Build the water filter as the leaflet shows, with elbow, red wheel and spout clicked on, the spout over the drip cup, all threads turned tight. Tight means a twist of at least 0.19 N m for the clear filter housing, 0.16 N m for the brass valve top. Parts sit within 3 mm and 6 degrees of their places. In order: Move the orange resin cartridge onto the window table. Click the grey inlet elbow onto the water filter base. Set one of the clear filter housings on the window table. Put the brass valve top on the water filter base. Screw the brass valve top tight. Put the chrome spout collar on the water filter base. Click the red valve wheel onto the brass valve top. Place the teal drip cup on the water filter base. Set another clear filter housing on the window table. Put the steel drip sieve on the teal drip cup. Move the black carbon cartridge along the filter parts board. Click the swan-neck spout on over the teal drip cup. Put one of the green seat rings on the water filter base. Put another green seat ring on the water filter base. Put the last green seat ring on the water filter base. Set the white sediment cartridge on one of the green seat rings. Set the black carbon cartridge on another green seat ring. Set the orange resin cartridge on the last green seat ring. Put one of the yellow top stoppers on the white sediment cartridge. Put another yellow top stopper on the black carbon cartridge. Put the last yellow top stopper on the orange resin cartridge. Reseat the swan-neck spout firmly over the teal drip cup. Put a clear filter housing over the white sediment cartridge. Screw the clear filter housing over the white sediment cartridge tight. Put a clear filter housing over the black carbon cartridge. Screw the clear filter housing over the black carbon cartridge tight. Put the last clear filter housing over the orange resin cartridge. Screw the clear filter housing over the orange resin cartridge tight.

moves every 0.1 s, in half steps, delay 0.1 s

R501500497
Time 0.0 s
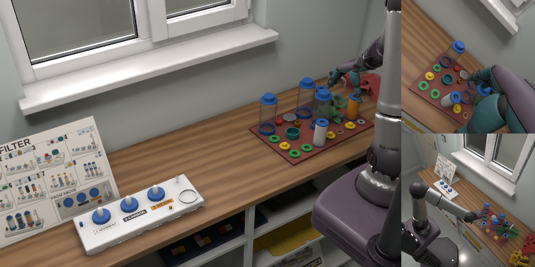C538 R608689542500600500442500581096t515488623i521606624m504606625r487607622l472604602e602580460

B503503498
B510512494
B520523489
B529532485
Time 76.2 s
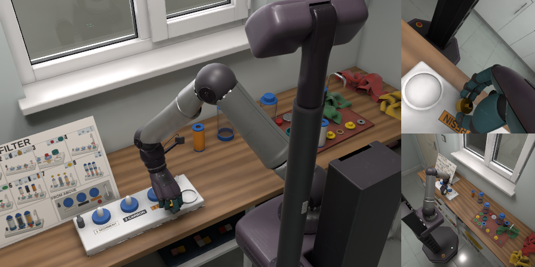C538 R466752486490598514556518419024t516526624i524564625m506566625r490540567l479539559e504632468

R501500497500566500500i499495500m500495500
R499500498500600500500t500503500i499499500m500499500e519488505
R497500499500622500500t502512497i499497498m500497498r500501498l500500499
R497498502501634502500t502520495i499494497m500493496r500500497l500500497
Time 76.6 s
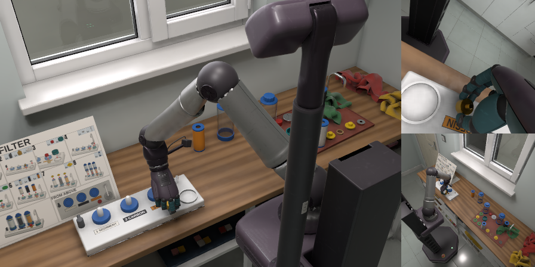C538 R466752486496598517528517406022t515524625i524560626m506563626r490540567l479539559e506631469

R497498502501638502500t502521494i498492497m500491496e534470490
R497498502501638502500i498491497m499490496r500500497
R497498502501638502500i498490497r500500497l501501498
R497498504501638502500r500500497l501501498e531468469
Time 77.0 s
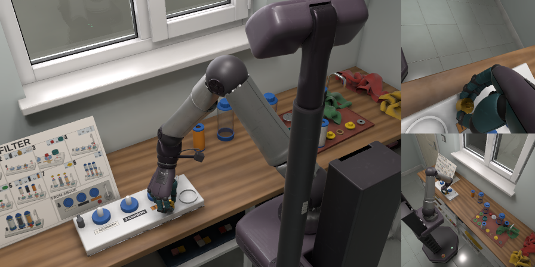C538 R465752486509598515451518415019t515528624i524560625m506563625r490540563l479540557e511627468

R498498505501638502500r500500497l501501498
R501498506500638500500r500500497l500500498
R504498507500630500500e517478456
R504498507502610499500r500501497l500500498
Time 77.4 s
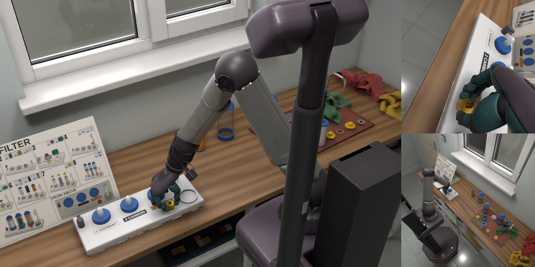C538 R465752486517598501402517488019t516528624i524560625m506563625r490540559l479541554e517621461

R505498504502582499500
R506498503503548501500
R505498502r499501499l500501499
hold
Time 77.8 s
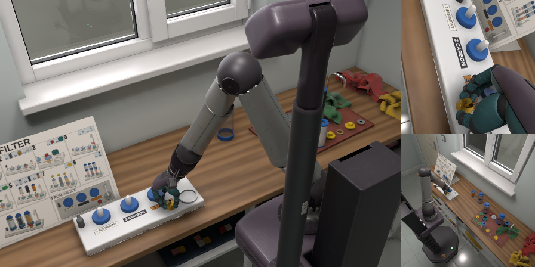C538 R465752486516598494407517531019t516528624i524560625m506563625r490541557l479541552e517620457

R505498502502500499500
Rt500518494m500490496r500502499
hold
hold
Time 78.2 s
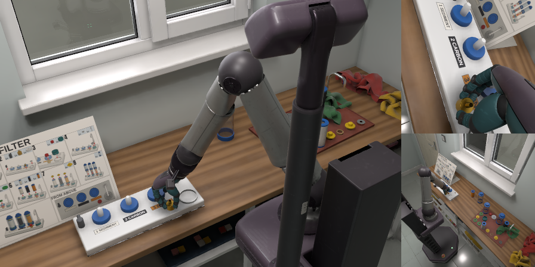C538 R465752486516599494408517535019t516528624i524561626m506563625r490542556l478542551e518619457

Rt500516495m500491496
Rt500507498i499496498m500496498
R504496503t500499500i500501500m500501500
R504494500500494500500t500497500i500502500m500502500
R504492500501470502500t500495500i500504500m500504500
R505494497502442508500t499488500i500514500m500511500r500498503l500499502e512500534
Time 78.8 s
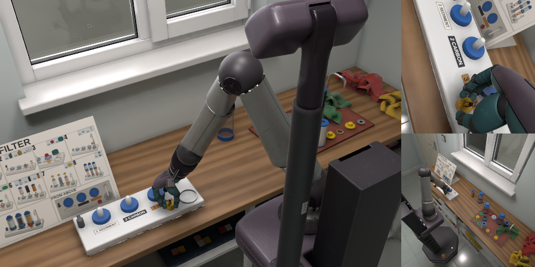C538 R465752486516599494408517534023t516527624i524563626m506566625r490543556l478542551e518619457

R505494497501414518500t499492500i500515499m500511500r500499504l500499503
R505496497499394526500i499511499m500507500r500497505l500499503
R503496498497382527500i499502500m500501500r500499506l501497504
R505498497493374520500i499498500l501498503
